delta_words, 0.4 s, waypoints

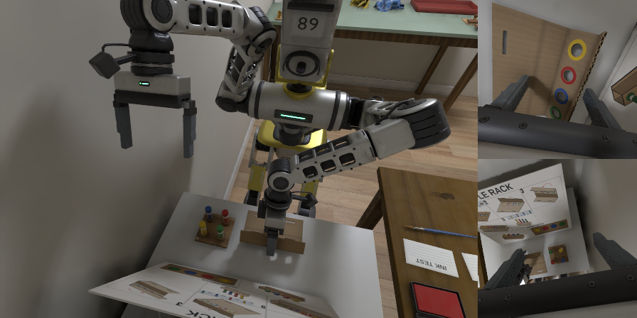R -150 304 324, -8 90 -43, -97 3 24, 110. L 80 651 323, -5 97 -25, -18 -26 -95, 88. Base. Camera 689, -1 72 69, 100 2 0

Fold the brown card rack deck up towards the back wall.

R left 1 down 1 L right 1 down 5 away 9 tipaway 12 tipright 3 open 17 B500500500
